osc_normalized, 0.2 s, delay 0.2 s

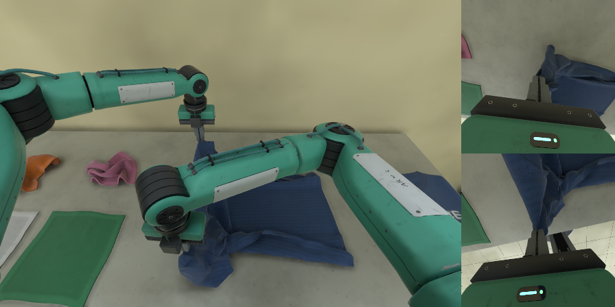R 312 107 1009, 0 1 -100, -9 -100 -1, 2. L 681 107 1009, 0 0 -100, -1 -100 0, 3. Base. Head 0 46. Camera 137 1 1490, 69 0 -72, 0 -100 0

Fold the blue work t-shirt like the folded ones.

[0.003, 0.109, -0.130, 0.000, 0.001, 0.022, 1.00, 0.009, 0.093, -0.134, 0.000, 0.000, 0.000, 0.97, 0.000, 0.000, 0.000, 0.000, 0.000]
